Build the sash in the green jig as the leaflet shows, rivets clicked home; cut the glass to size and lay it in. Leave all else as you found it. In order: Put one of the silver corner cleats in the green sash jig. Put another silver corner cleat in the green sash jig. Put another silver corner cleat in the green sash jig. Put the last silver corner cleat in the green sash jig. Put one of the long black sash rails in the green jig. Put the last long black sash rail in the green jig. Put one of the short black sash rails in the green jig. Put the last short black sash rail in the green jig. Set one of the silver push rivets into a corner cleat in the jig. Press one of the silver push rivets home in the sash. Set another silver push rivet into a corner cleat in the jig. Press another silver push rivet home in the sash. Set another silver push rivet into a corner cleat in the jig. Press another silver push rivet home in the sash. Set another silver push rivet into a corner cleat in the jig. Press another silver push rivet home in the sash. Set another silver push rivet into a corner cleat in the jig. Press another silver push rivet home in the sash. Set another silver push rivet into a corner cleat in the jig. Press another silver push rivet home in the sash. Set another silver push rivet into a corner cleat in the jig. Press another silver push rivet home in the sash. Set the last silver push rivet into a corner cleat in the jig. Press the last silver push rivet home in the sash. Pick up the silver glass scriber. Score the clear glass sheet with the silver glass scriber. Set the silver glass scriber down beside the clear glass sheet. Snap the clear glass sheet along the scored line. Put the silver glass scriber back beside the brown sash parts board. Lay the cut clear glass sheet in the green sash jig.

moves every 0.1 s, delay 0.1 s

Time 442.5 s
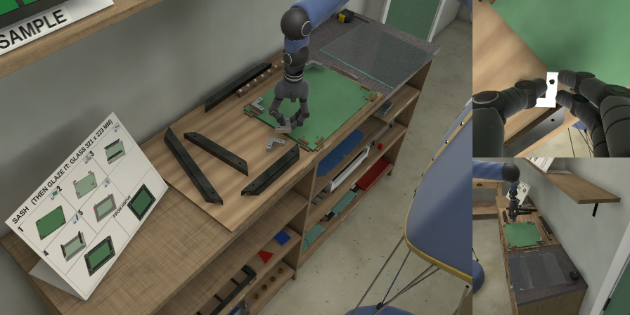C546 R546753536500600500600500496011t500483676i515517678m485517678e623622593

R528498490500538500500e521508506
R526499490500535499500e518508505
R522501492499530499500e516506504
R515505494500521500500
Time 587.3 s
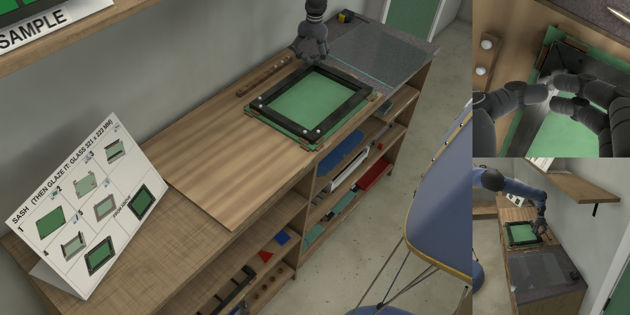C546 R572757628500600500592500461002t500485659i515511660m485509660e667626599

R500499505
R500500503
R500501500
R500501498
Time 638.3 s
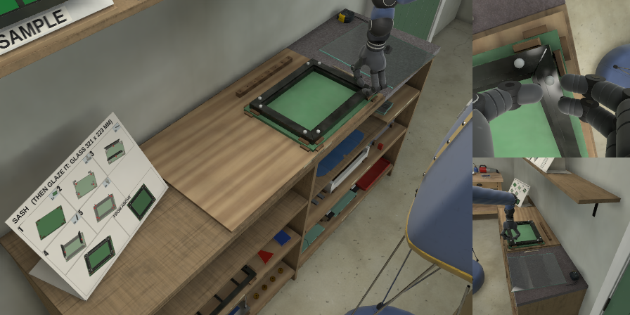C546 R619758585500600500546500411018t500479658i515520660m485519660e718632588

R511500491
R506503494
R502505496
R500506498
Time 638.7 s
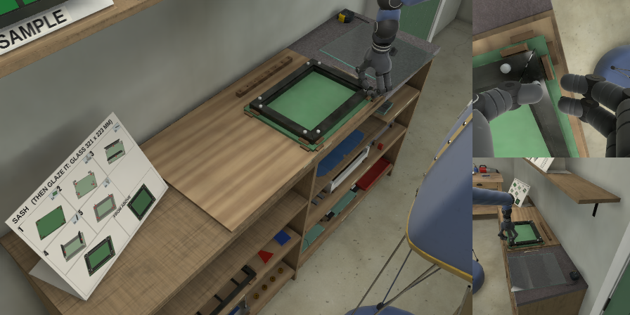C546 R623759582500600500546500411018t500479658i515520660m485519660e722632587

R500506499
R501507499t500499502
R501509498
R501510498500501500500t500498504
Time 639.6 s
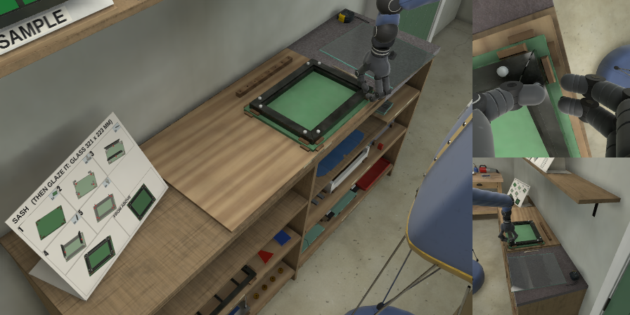C546 R623762583499600501545501411015t500482656i515520660m485519660e721633587

R502495498t500492508i500501500
R502484500499499499500
R502477512499498499500t500494504
R502475524498497498500t500501498
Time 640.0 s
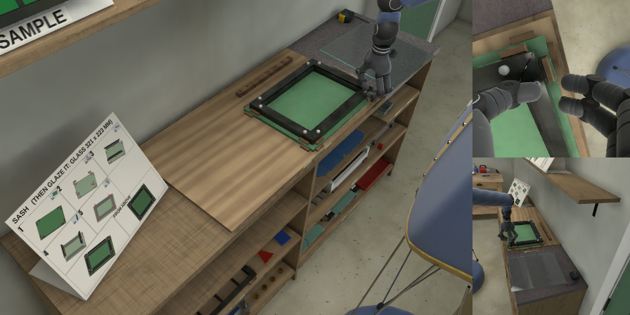C546 R623758583500600500546500411023t500475663i515521660m485520660e724633586

R503484536498496497500t500503496
R503494545498495497500t500504496
R505499549498495497500e489496506
R505499550498495498500e487495506
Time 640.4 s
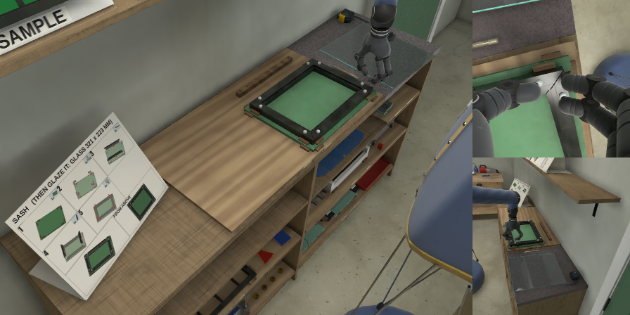C546 R625753601503600497552495415021t500477659i515521660m485520660e721631587

R504498549499495498500
R505498548499494498500
R505498548499494497500e477496509
R505499549499495497500e472494510
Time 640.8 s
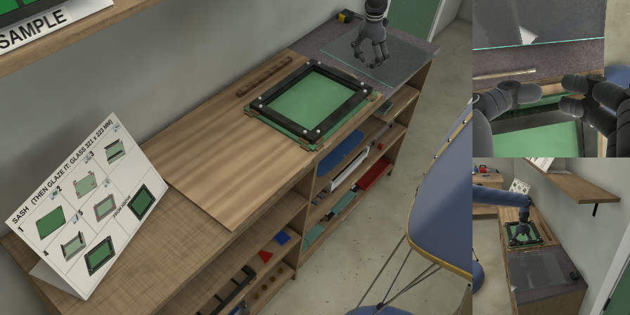C546 R628753623506600493559490420020t500478659i515521660m485520660e713629590

R504498549499495498500
R504498549499495498500
R505498549499494497500
R505498549499494497500
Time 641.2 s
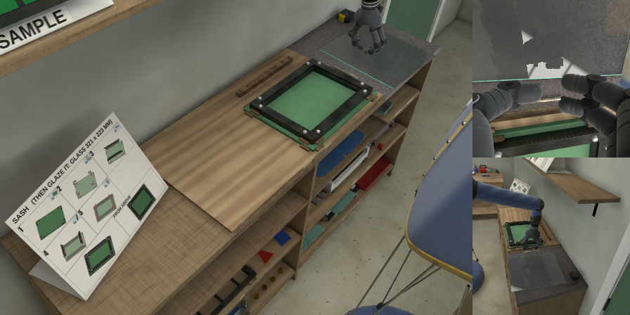C546 R629753643509599490564486424020t500478659i515521660m485520660e704628593

R504499547499495498500e452499509
R504499545499495498500
R504498539499495498500
R503498531500496498500
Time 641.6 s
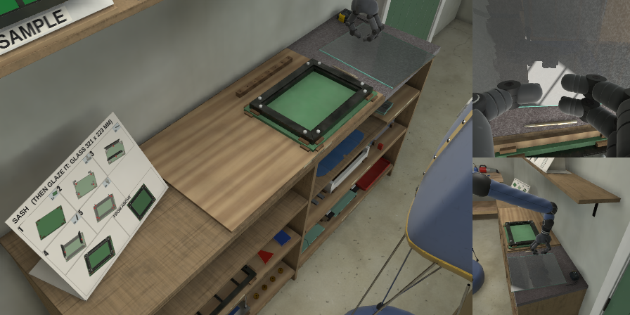C546 R632753664513598486569481430020t500478659i515521660m485520660e685627598

R502498521
R501498511501499499500
R501498504
hold
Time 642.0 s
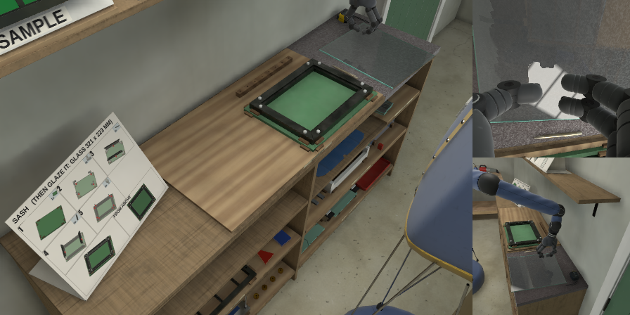C546 R633753675515598486572479433020t500478659i515521660m485520660e672629599

hold
hold
hold
hold
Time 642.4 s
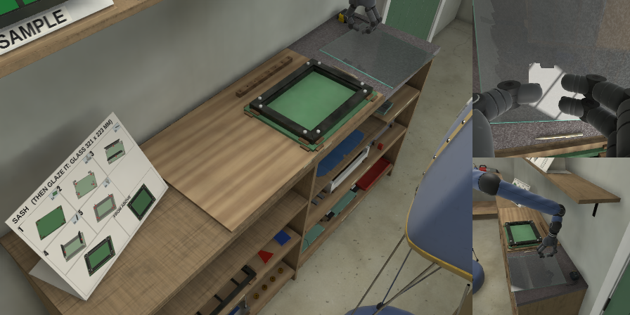C546 R633753676515598486572479433020t500478659i515521660m485520660e672629599

B503495500
B508486500
B512479499
B513477499
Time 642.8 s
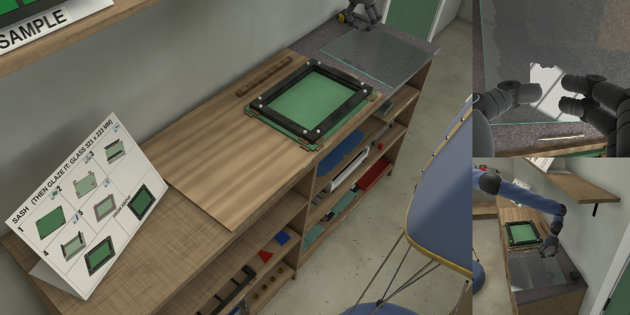C546 R633753681515598487572480433020t500478659i515521660m485520660e672629605

B511480499
B507488499
hold
hold
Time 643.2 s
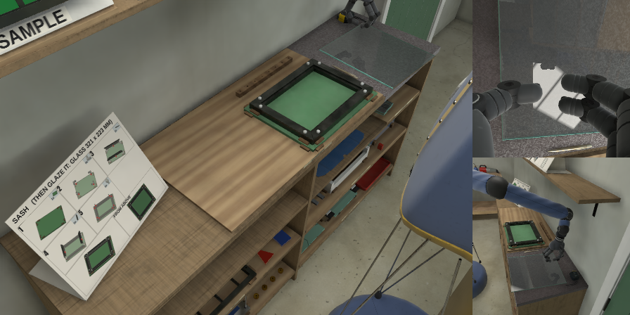C546 R634754689515598486571479433020t500478659i515521660m485520660e675628611

R500495495500499500500
hold
hold
hold
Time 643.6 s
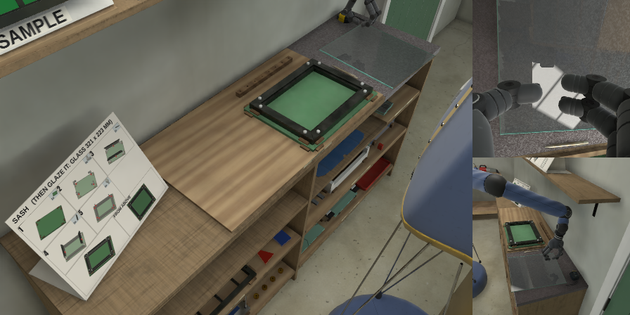C546 R634753688515598486572479434020t500478659i515521660m485520660e673629611

hold
hold
hold
R501497497
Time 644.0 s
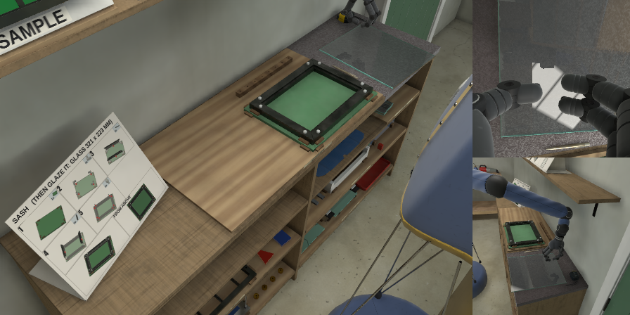C546 R634753688515598486572479434020t500478659i515521660m485520660e673629611

hold
R500498497
hold
R501497497
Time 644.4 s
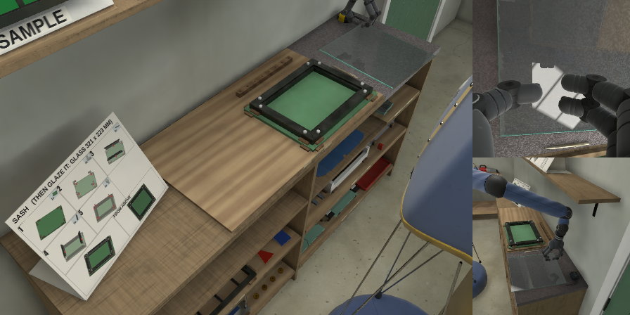C546 R634753688515598486572479434020t500478659i515521660m485520660e673629611

hold
hold
hold
R494506503
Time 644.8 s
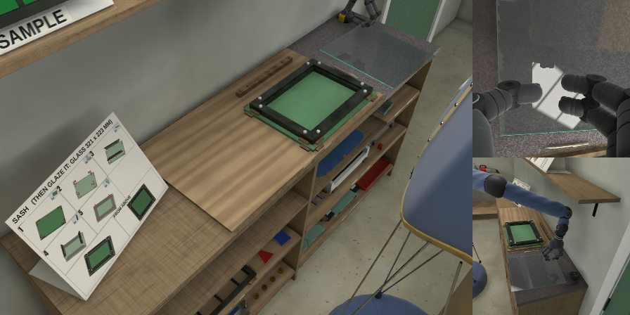C546 R634753688515598486572479434020t500478659i515521660m485520660e674629611

R487515508
R480522511
R478524513500500500500
R480523512
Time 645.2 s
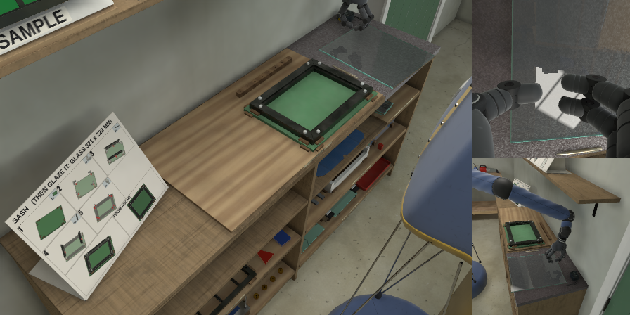C546 R628761693515598485572479434020t500478659i515521660m485520660e661634612

R483521510e433543487
R487518507501500500500e437545483
R489514504e448545481
R494511500
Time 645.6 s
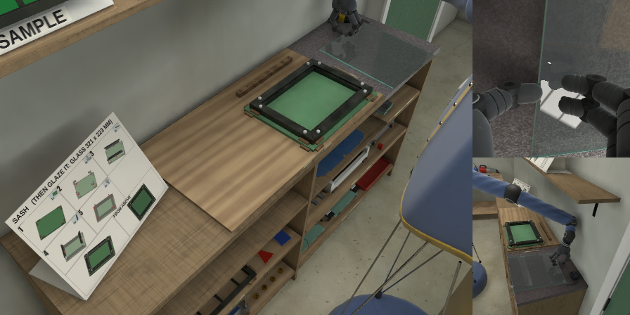C546 R620772699515598485572478434020t500478659i515521660m485520660e632653606

R498508497
R502504496
R503500495
R502500494
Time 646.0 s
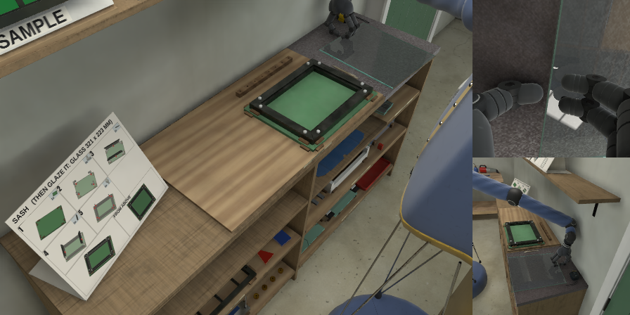C546 R619774700515598485572479434019t500479658i515521660m485520660e628658604

hold
Rt500498501
R505500492
R508500489e511495504
R514501484t500498501
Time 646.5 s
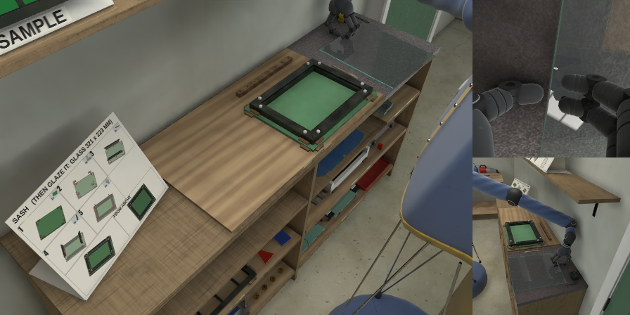C546 R619774699515598486572480434020t500478658i515521660m485520660e631655605

R519501479
R522500476
R524500473t500502501
R525500472t500503501
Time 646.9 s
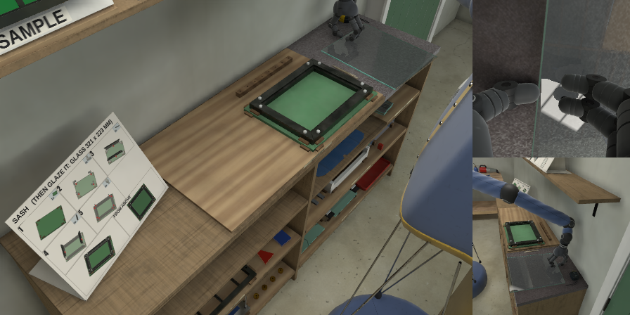C546 R625774693515598487572480433023t500475658i515521660m485520660e656643611

R525500472t500504501
R525500473
R525500474t500505500
R525501474
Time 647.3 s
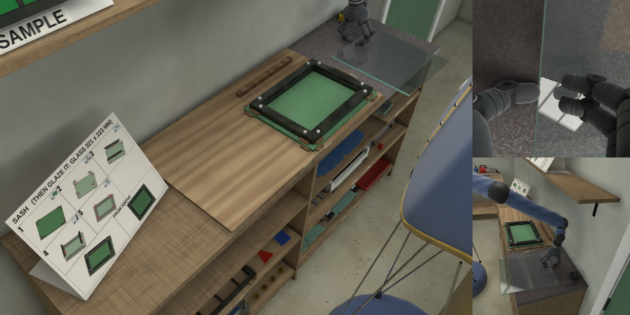C546 R634774683515598487572480433022t500475660i515521660m485520660e676638611

R525501473t500505500
R525500473t500505499
R524500474
R522500477
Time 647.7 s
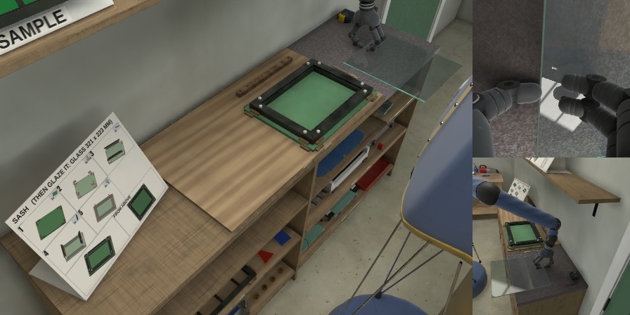C546 R644774673515598487572480433020t500478660i515521660m485520660e692636609

R517500482
R512500487
Rt500503499
hold
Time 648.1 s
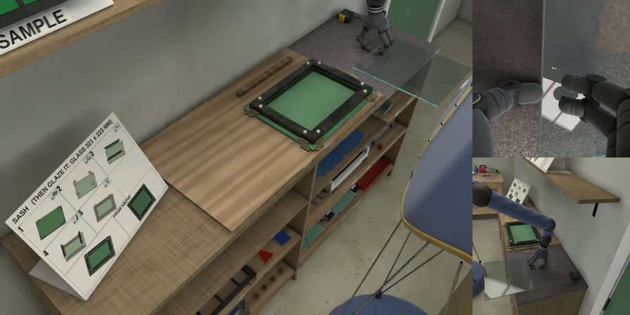C546 R649774667515598486572480434019t500479659i515521660m485520660e699635607

hold
R498488495t500502499i500499500
R493477492500501500500t500503499i500497499m500498500
R485469482501504500500t500505497i500495498m500496498
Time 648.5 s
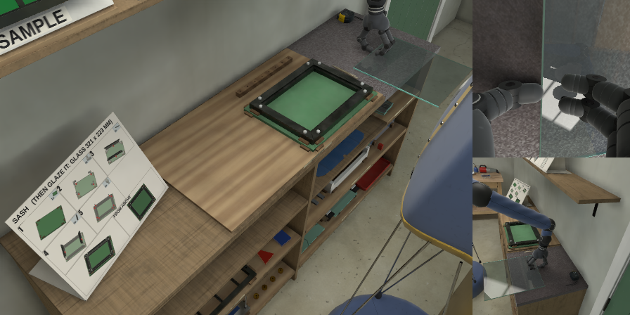C546 R648771666515598486572479434017t500480658i515520660m485520660e700634607

R478468472502509500500t500505497i500495497m500495498
R473479471503521501500t500498501i500500501m500500501
R473492475503533501500
R473500478503539501500
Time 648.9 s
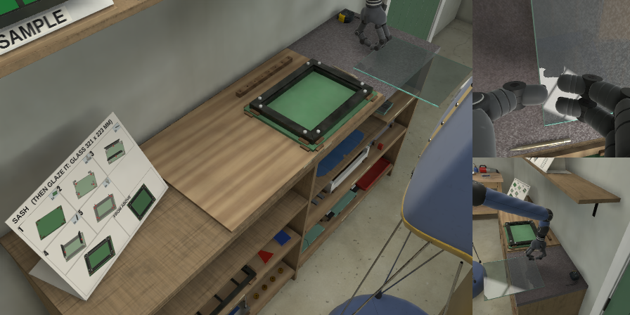C546 R638761656511599487554483418012t500483657i515517659m485517659e706632605

R473502479503540502500
R473501479502540503500i500501500e504501499
R473501479501541503500
R472500479500541503500
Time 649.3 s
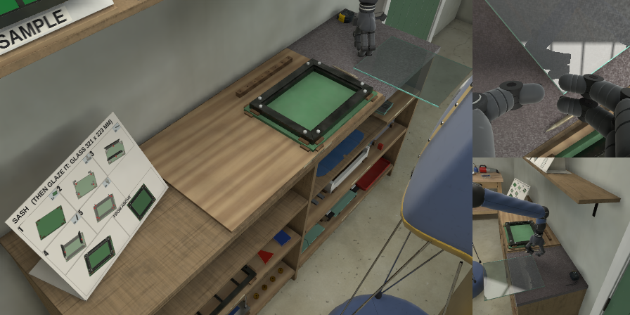C546 R626763648501599487497488401015t500480658i515518660m485518660e708633605

R474502478498541503500
R476501481498537503500
R479501484498530503500
R486500488498521502500
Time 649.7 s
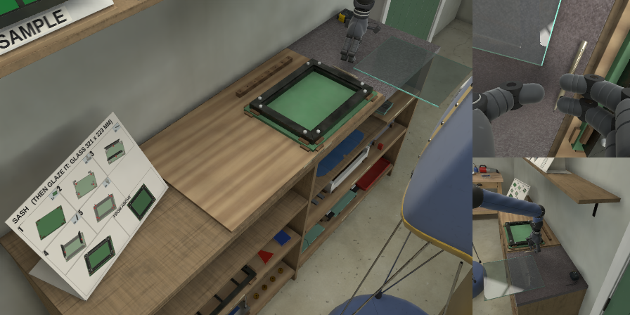C546 R614764640492599488443485419016t500480658i515519660m485518660e710635604

R491499492498513501500
R496499495499507501500
hold
hold
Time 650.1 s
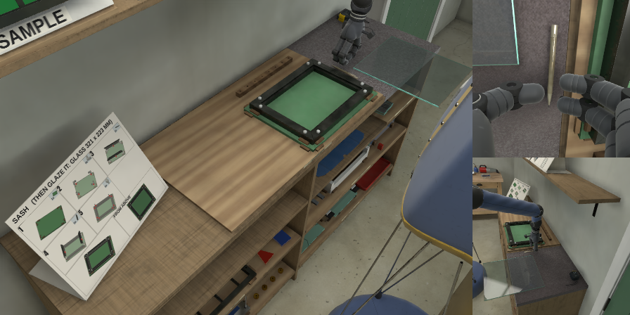C546 R611764637488599488430483431016t500480658i515519660m485518660e710635604

R500508498
R499518497
R498520497e488504504
R499517497
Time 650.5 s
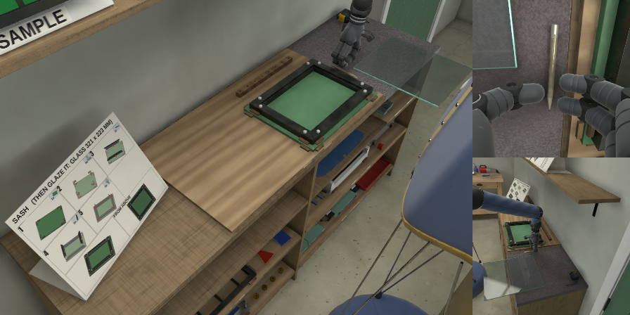C546 R610768637488599488430483431016t500480658i515519660m485518660e709637604

R500512498500500501500
R501508498
R500503498
Rt500499501
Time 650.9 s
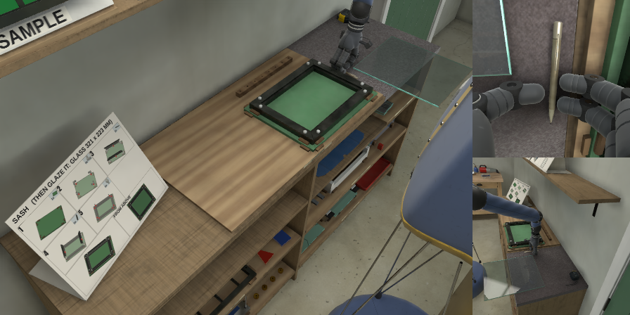C546 R610775637488598487430482431015t500481658i515519660m485518660e707637605

hold
hold
Rt500504501i500495500m500495500
hold
Ri500495500m500495500
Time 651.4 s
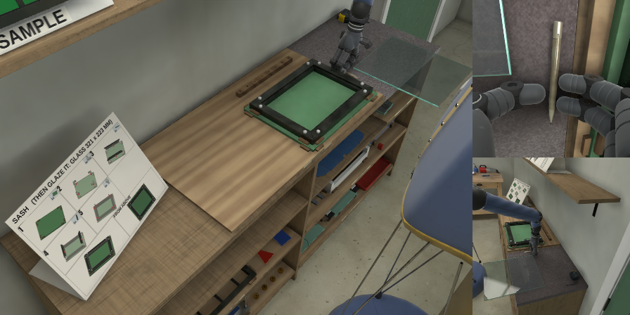C546 R610775637487598488430482431011t500483658i515517660m485516660e706638605

Rt500503501i500495500m500495500
Ri500495500m500495500
Rt500503501i500495500m500494500
Rt500498500i500500499m500494499
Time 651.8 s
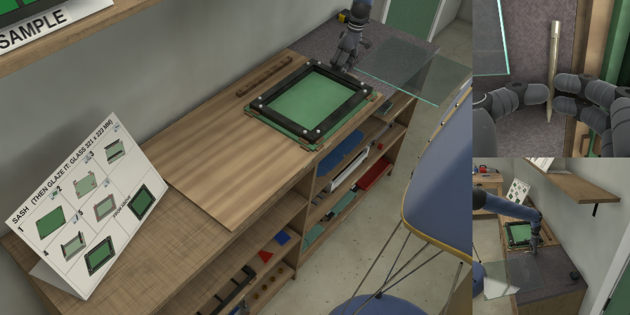C546 R609775636487598487430482431003t500486659i515512661m485512662e706638605

Rt500501499i500498499m500498498
Rt500502498i500497498m500497497
Rt500503499
R501498499
R501492499t500503499
R501485498i500497499m500497499
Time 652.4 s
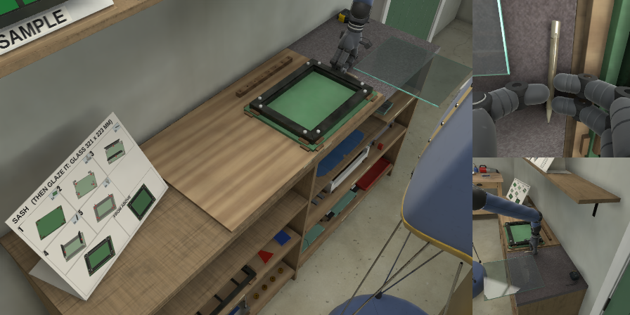C546 R610775636487598487430482431002t500486658i515511660m485511660e707637605

R501478498t500504498i500497499
R501470498
R500460498t500506497i500496498m500496498
R499457499
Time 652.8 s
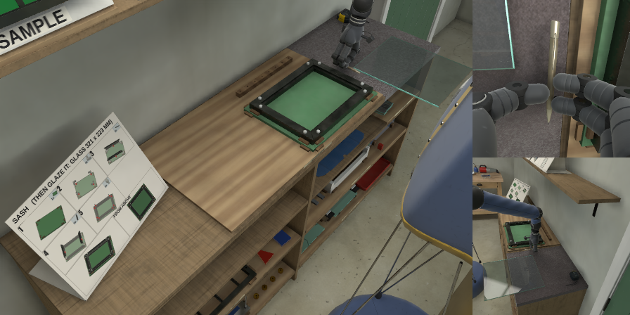C546 R610764636487598488430482431002t500486659i515511660m485511660e712635603

R500461499t500507496i500495497m500495498
R499471499
R500481499i500494497m500494497
R500489499t500508495i500493497
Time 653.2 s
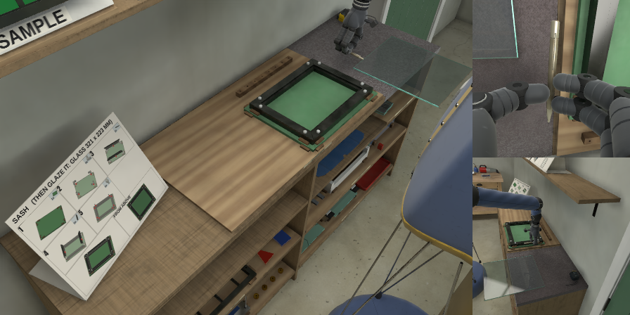C546 R610750636487598488430482431002t500487659i515511660m485511660e714633603

hold
hold
R501498498
hold
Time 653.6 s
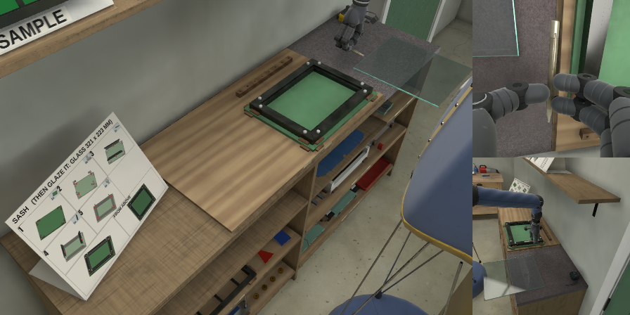C546 R610748636487598488430482431002t500487659i515511660m485511660e714632602

hold
B500501500
B495508500
B488519501
B484526501
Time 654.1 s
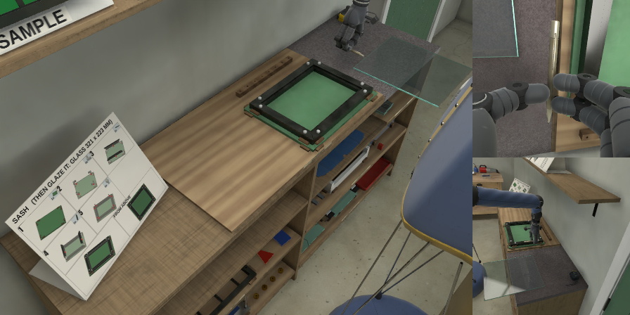C546 R610749634487598487430482431002t500487659i515511660m485511660e714632598

B485524501
B491514501
hold
Rt500509494i500493496
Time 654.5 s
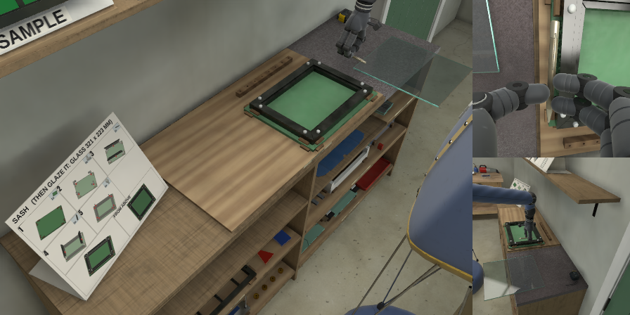C546 R609746622487599488430483430002t500487659i515511660m485511660e713632590

hold
hold
hold
hold
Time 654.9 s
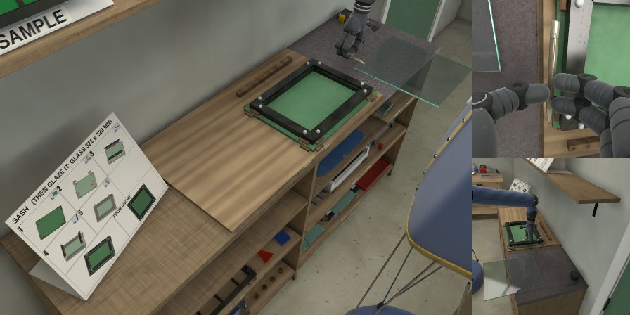C546 R609749625487598487430482431002t500487659i515511660m485511660e713632590

hold
hold
R491498497497509502500
R481495492493519504500
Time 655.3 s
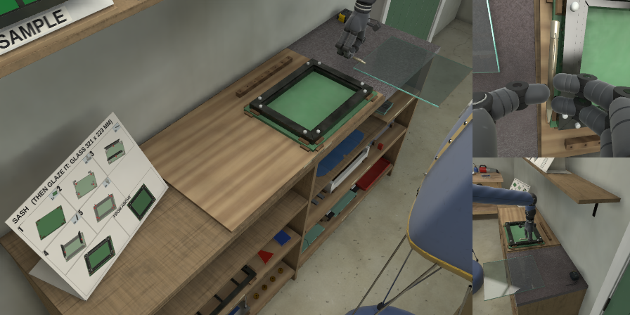C546 R609748623487598488430482430002t500487659i515511660m485511660e714632590

R473493488489527505500
R467491485486533505500
R463491484484535505500
R462492485482535505500
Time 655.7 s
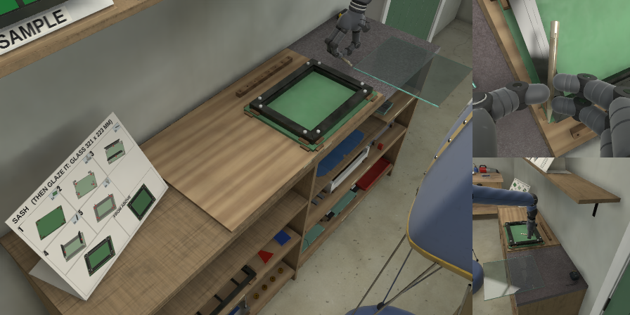C546 R595745618473594479409468473002t500487659i515511660m485511660e712634591

R463493485479535504500
R463492485477534504500e496504501
R462492485476532503500
R462492486475531502500
